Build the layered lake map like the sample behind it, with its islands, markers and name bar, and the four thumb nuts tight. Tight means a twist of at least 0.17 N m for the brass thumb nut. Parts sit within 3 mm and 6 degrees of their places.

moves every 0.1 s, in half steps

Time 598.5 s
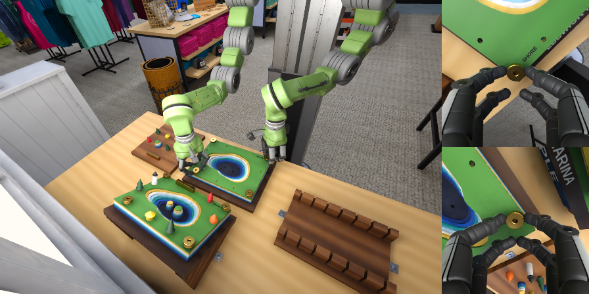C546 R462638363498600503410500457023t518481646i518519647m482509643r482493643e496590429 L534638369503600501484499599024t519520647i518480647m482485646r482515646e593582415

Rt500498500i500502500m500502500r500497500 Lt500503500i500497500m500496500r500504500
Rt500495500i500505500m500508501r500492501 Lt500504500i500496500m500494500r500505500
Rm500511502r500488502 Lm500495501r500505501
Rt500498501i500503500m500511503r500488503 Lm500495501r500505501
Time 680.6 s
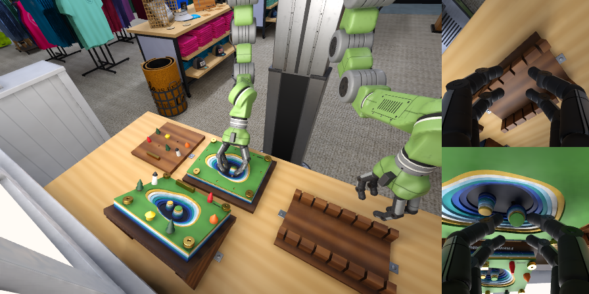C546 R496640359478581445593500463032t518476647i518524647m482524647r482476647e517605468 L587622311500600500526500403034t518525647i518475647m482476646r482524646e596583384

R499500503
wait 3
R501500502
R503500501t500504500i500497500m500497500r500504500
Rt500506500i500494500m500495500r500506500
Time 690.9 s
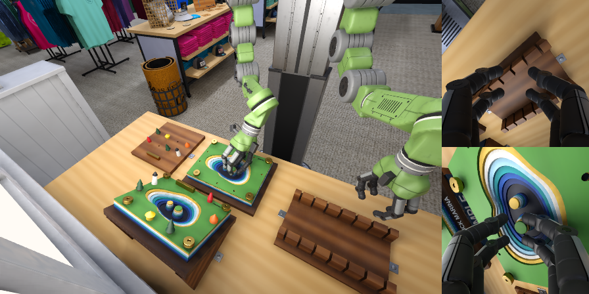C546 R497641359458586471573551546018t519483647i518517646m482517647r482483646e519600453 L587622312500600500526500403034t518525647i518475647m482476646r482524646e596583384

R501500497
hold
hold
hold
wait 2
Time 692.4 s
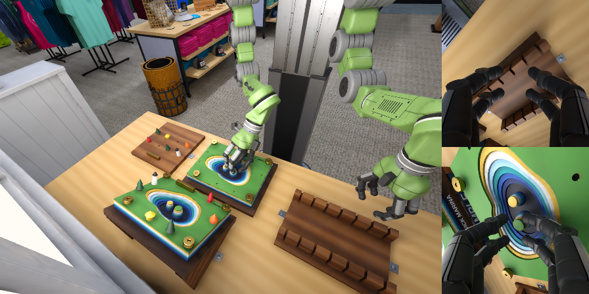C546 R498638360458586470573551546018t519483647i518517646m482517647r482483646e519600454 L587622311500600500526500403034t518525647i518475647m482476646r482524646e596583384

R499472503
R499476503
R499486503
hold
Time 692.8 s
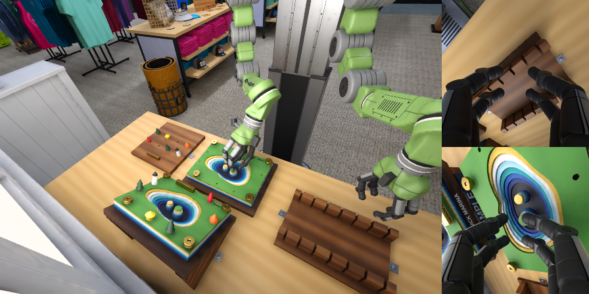C546 R498634360458586470573551546018t519483647i518517646m482517647r482483646e519598454 L587622311500600500526500403034t518525647i518475647m482476646r482524646e596583384

hold
R499492503
R499484503t500497500i500503500m500503500r500497500
R498478505t500493500i500508500m500508500r500492500
R493476510501498497500t500493500i500507500
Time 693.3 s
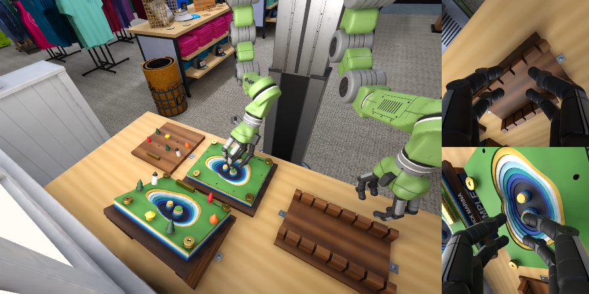C546 R498632360458586470573551546024t519480647i518520646m482519647r482481646e519598453 L587623311500600500526500403034t518525647i518475647m482476646r482524646e596583384

R470480526502496490500m500505500
R441488548505492482500
R407494576510488474500
R385494595513486466500
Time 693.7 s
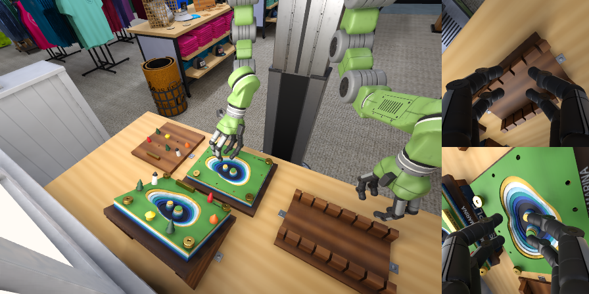C546 R487629369471591472575540552033t519476647i518524646m482524647r482475647e515597459 L587623311500600500526500403034t518525647i518475647m482476646r482524646e596583384

R374496604516484462500
R374498604518484461500
R381504597517486464500
R393514585517488469500
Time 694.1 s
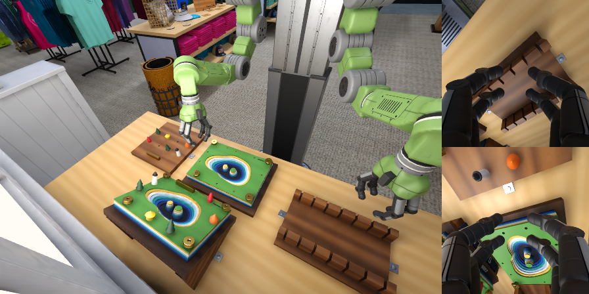C546 R462629391501598481576512564033t519475647i518524646m482524647r482475647e506592460 L587622311500600500526500403034t518525647i518475647m482476646r482524646e596583384

R426530559513490479500
R460542533507494490500
R485544515504498498500
R497534508
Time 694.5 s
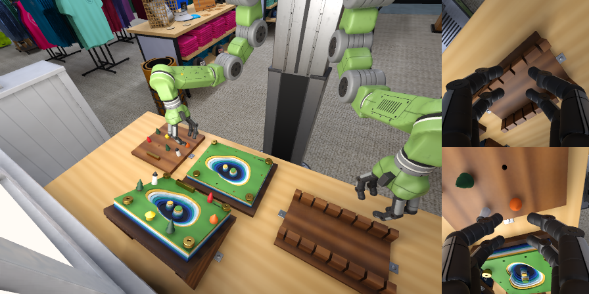C546 R451637399512598487573500568033t519475647i518524646m482524647r482475647e500591458 L587622311500600500526500403034t518525647i518475647m482476646r482524646e596583384

R501518502
R503506501
R501502502500500500500
R501500502
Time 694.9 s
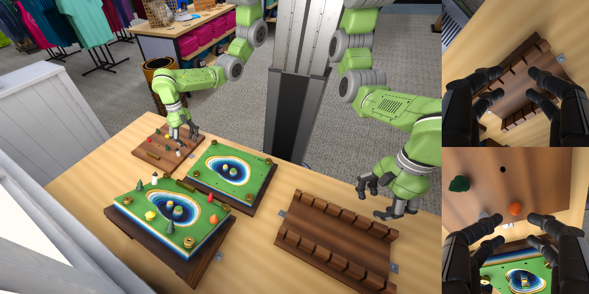C546 R451640400512598487573500568033t519475647i518524646m482524647r482475647e500592459 L587622311500600500526500403034t518525647i518475647m482476646r482524646e596583384

hold
R501502502
R501508502
R501516502
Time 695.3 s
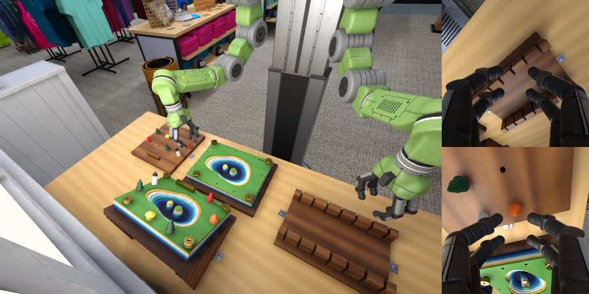C546 R451641400512598487573500568033t519475647i518524646m482524647r482475647e500592459 L587622311500600500526500403034t518525647i518475647m482476646r482524646e596583384

R501522502
R501524502
R501522502t500503500i500498500m500497500r500503500
R501514502t500505500i500496500m500495500r500505500
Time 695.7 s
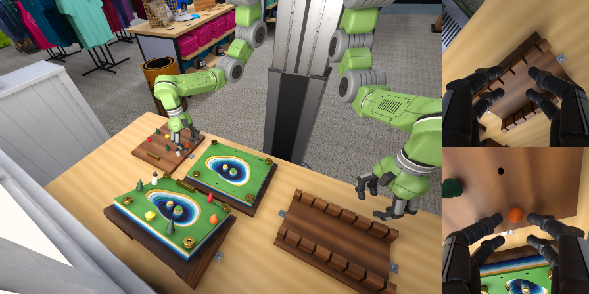C546 R451646400512598487573500568032t519476647i518524646m482524647r482476647e501594459 L587622311500600500526500403034t518525647i518475647m482476646r482524646e596583384

R501506502t500505500i500496500
R501502502t500505500i500496500m500495500r500505500
Ri500496500m500496500r500504500
Ri500496500
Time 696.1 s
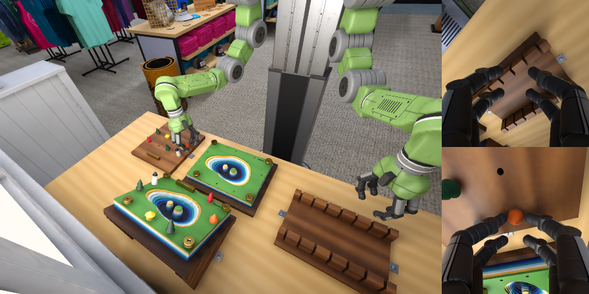C546 R451646400512598487573500568022t519482647i518520646m482518647r482481647e501595459 L587622311500600500526500403034t518525647i518475647m482476646r482524646e596583384

Rt500512495i500483494m500483493r500517493
Rt500516493i500477491m500477490r500523490
Rt500514494i500481492m500482492r500518492
Rt500508497i500489496m500499500r500501500
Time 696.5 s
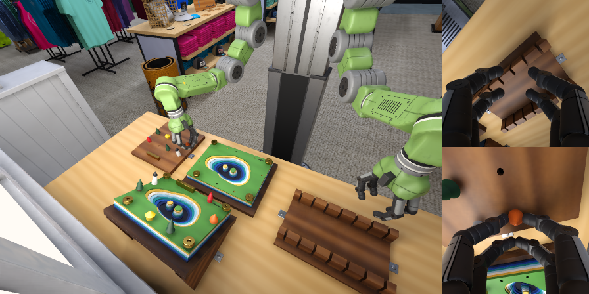C546 R451647400512598487573500568016t519484646i518517646m482506642r482494642e501595459 L587622311500600500526500403034t518525647i518475647m482476646r482524646e596583384

R501498502t500505499i500493498m500503502r500497502
R501494502t500503500i500497500m500506503r500494503
R501490502
R501490502t500503499
Ri500496498e497488497
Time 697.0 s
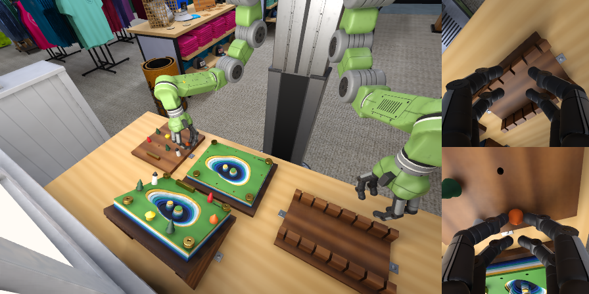C546 R451645400512598487573500568018t519484647i518518647m482511645r482489645e501594459 L587622311500600500526500403034t518525647i518475647m482476646r482524646e596583384

Rt500502499m500501500r500498500
Ri500497499m500502501r500498501
R501498502t500501500i500498500m500503501r500497501
Ri500499500
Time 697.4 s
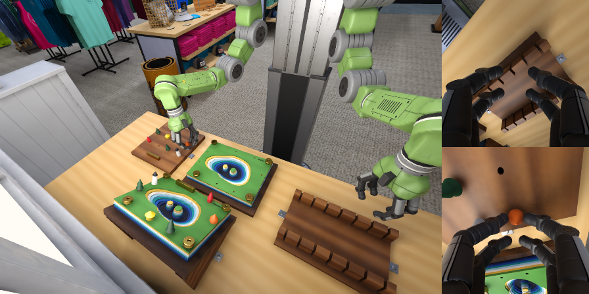C546 R451645400512598487573500568019t519484647i518519646m482513646r482487646e501593459 L587622311500600500526500403034t518525647i518475647m482476646r482524646e596583384

hold
R501494502m500502500r500498500
R501488502t500501499
R501480502
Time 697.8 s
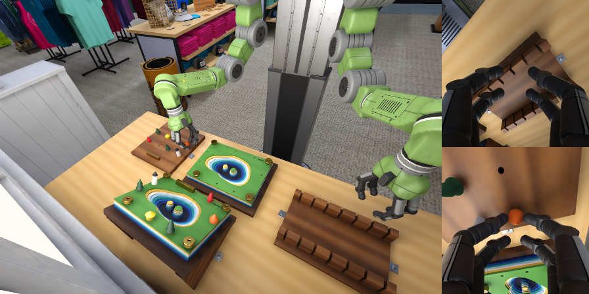C546 R451644399512598487573500568019t519483647i518519647m482515646r482484646e501593459 L587622311500600500526500403034t518525647i518475647m482476646r482524646e596583384

R501472502
R501462502t500503499i500495498m500497499r500503499
R505456498t500504499i500494498m500496499r500504499
R526460484i500493498m500495499r500505499
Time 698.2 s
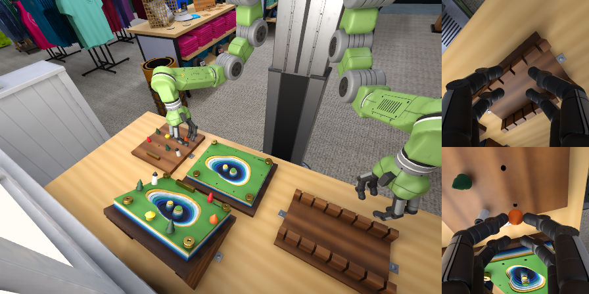C546 R452636399512598487573500568018t519484646i518518646m482514645r482486645e500591459 L587622311500600500526500403034t518525647i518475647m482476646r482524646e596583384

R551470466t500504499i500494498
R585484445502498499500i500495499m500499500r500501500
R611494424500496500500t500503499i500496499
R628498414499496498500
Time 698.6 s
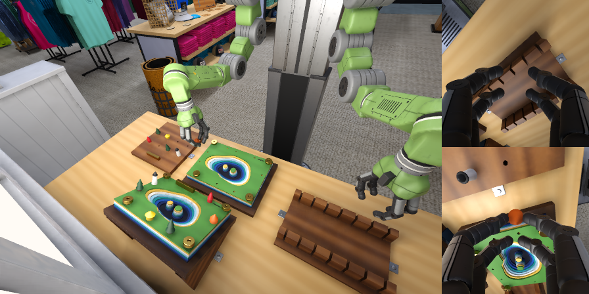C546 R468633388511599488572500569018t519484646i518518646m482511645r482489645e504591456 L587622311500600500526500403034t518525647i518475647m482476646r482524646e596583384

R631498411499496498500
R632498408499496498500m500502500r500499500
R632500408497496499500t500502500i500497499r500498501e524496446
R635498409497496499500t500501500i500498499m500503501r500497501
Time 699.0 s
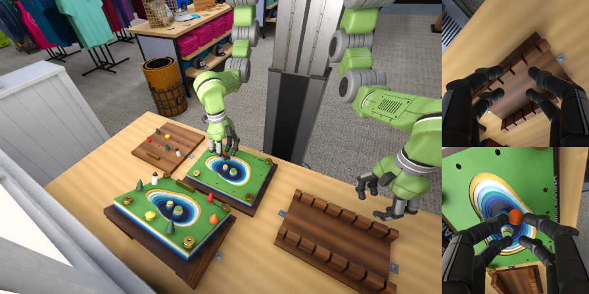C546 R496633368512599489570500571018t519484647i518518646m482512645r482488645e510591447 L587622311500600500526500403034t518525647i518475647m482476646r482524646e596583384

R632498413497496499500
R618498421497496499500m500502501
R598498435i500499500r500498501
R564500456498498496500
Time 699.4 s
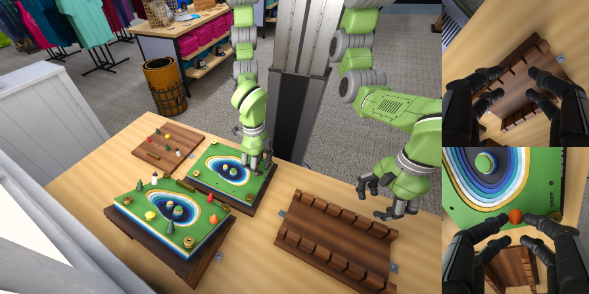C546 R521633351511599489569500573019t519483647i518518646m482514646r482486646e516589434 L587623311500600500526500403034t518525647i518475647m482476646r482524646e596583384

R532502479m500501500
R508504494r500499500
R500502500t500501500
hold
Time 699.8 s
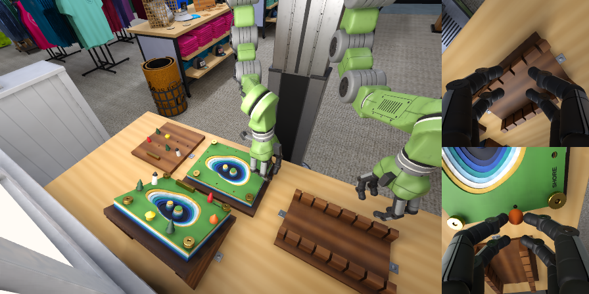C546 R526634348513599489568499573019t519483647i518519647m482515646r482484646e517588431 L587622311500600500526500403034t518525647i518475647m482476646r482524646e596583385

hold
hold
R499500503
R498500505
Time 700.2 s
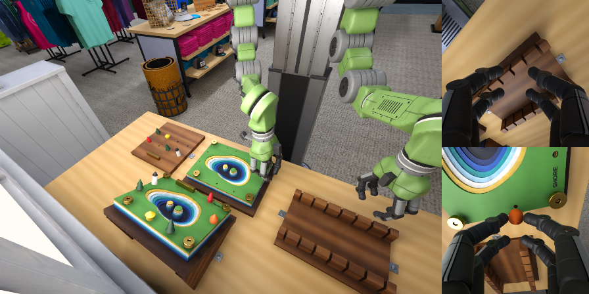C546 R526634348513598488568500573020t519483647i518519647m482515646r482484646e517588431 L587623311500600500526500403034t518525647i518475647m482476646r482524646e596583384

R496502506
R494504507
hold
R497502503i500499500
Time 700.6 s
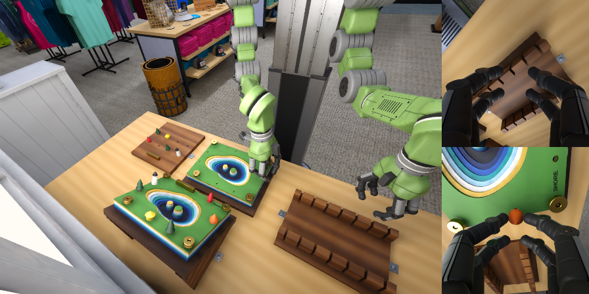C546 R525635349513598488568500573020t519483647i518519647m482515646r482484646e517589432 L587622311500600500526500403034t518525647i518475647m482476646r482524646e596583384

R499500503
hold
Rm500501500
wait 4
R498500505
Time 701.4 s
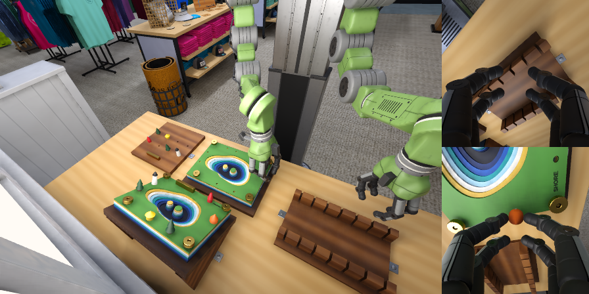C546 R525635349513598488568500573020t519484647i518519647m482516646r482484646e517589432 L587623311500600500526500403034t518525647i518475647m482476646r482524646e596583384

R498502505
R499504503
R499506503
R499506503
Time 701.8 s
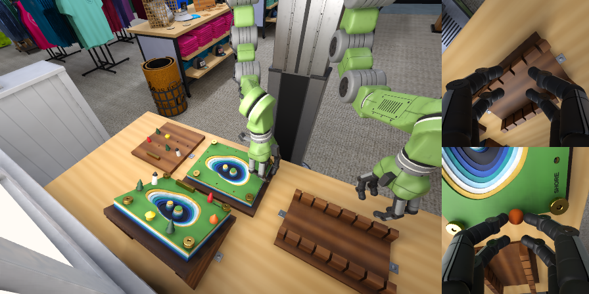C546 R525636349513598489568499573020t519484647i518519647m482516646r482484646e517589432 L587622311500600500526500403034t518525647i518475647m482476646r482524646e596583384

hold
hold
hold
R499502503
R499504503
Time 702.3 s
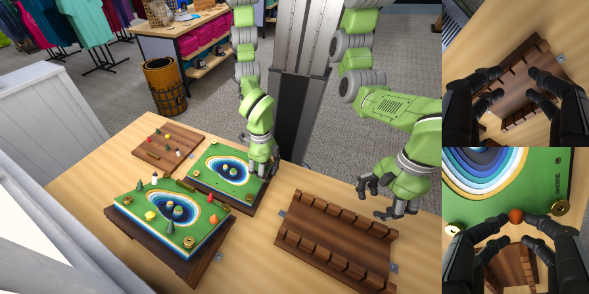C546 R525637349513598488568500573020t519484647i518519647m482516646r482484646e517589432 L587623311500600500526500403034t518525647i518475647m482476646r482524646e596583384

R501506502
R502506504t500499500i500498500m500501501r500499500
R500506504
R499504503
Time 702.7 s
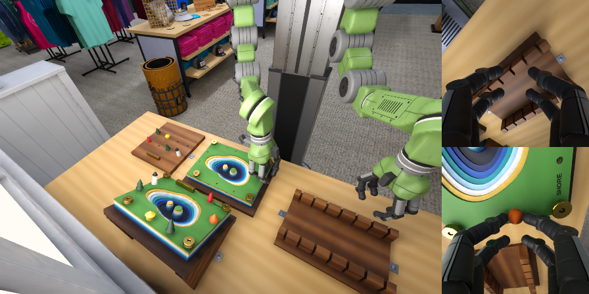C546 R525638349513598489568500573019t519483647i518518647m482517647r482484646e517590432 L587623311500600500526500403034t518525647i518475647m482476646r482524646e596583384

Rt500500499
hold
hold
hold
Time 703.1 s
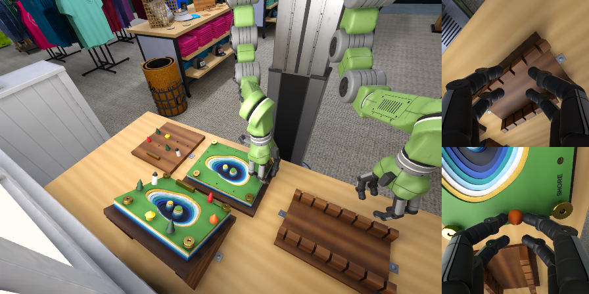C546 R525638349513598489568500573019t519483646i518518647m482517647r482483646e517590432 L587622311500600500526500403034t518525647i518475647m482476646r482524646e596583384

R499500503498500501500t500497500i500502500m500503500r500497500
Rt500493500i500507500m500508500r500492500
hold
hold
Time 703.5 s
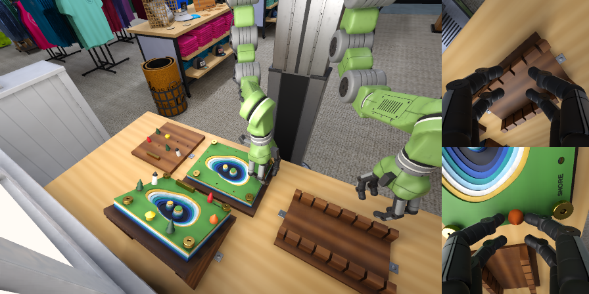C546 R525638349513598488568500573028t519477646i518521646m482523647r482478647e517590433 L587623311500600500526500403034t518525647i518475647m482476646r482524646e596583384

hold
hold
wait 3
R499496503
R499492503
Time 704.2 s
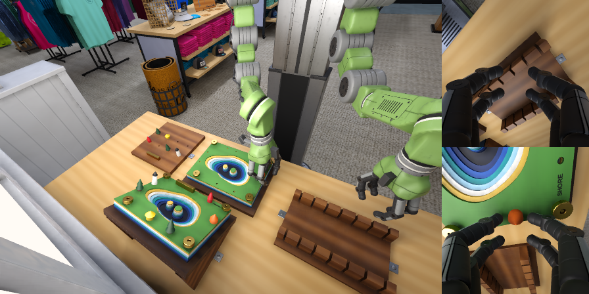C546 R525638349513598488568500573033t519476646i518525647m482525647r482475647e517590433 L587623311500600500526500403034t518525647i518475647m482476646r482524646e596583384

R499482503
R497476503t500502500i500497500m500496500r500503500
R486478513t500503499i500494498m500493498r500505498
R469486525t500514496i500479493m500478492r500521493
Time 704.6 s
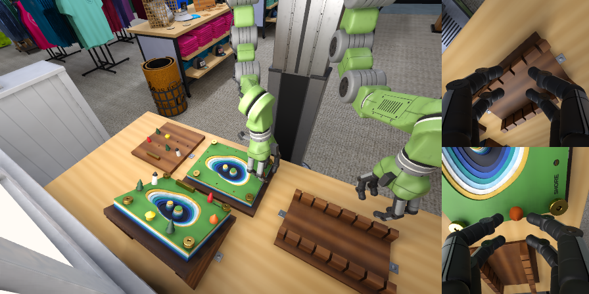C546 R523634350513598488568500573029t519477646i518522646m482522647r482477646e517589433 L587623311500600500526500403034t518525647i518475647m482476646r482524646e596583384

R435492546500502500500t500501500i500498500m500498499r500501500
R405496566t500510497i500485495m500485495r500514495
R384500580500502500500t500494503i500509504m500510504r500491504
R376500586t500496502
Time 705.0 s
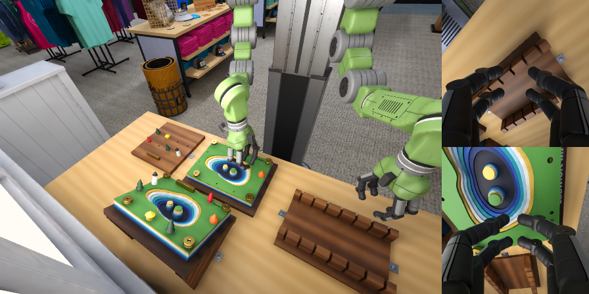C546 R505633362513598487569501572009t519485644i518510643m482510643r482489643e511592444 L587623311500600500526500403034t518525647i518475647m482476646r482524646e596583384

R374500587503502501500
R374500587503504501500i500505501
R374500587
R372500587501502502500
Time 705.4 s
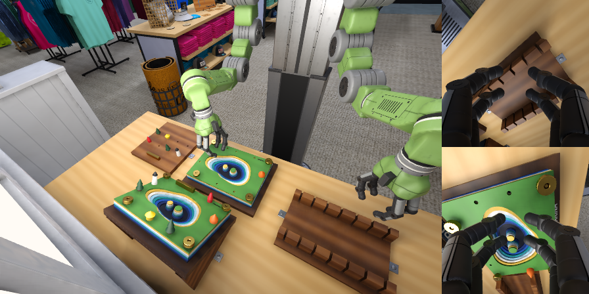C546 R479633380513598487571500571025t519479647i518521647m482520647r482479647e506592454 L587622311500600500526500403034t518525647i518475647m482476646r482524646e596583384

R372500587501502502500
R372500587
R371500590503502501500
R372500587501504502500
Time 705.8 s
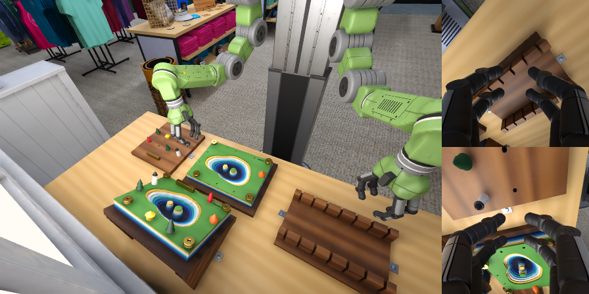C546 R452633398513598487571500570026t519479647i518521647m482521647r482479647e499589457 L587622311500600500526500403034t518525647i518475647m482476646r482524646e596583384

R372500587501504502500
R374500587
R380498584501502502500
R391500575
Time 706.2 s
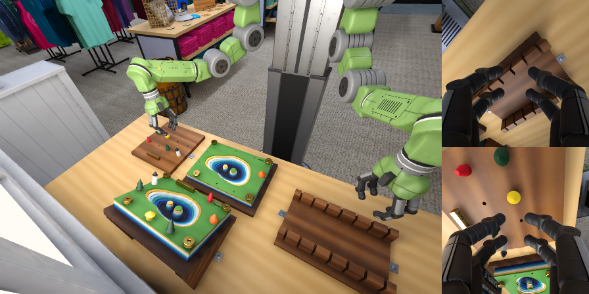C546 R425634416513598486573500568026t519479647i518521647m482521647r482479647e485585458 L587622311500600500526500403034t518525647i518475647m482476646r482524646e596583384

R421506555502502504500
R454512534
R479516516
R494516505
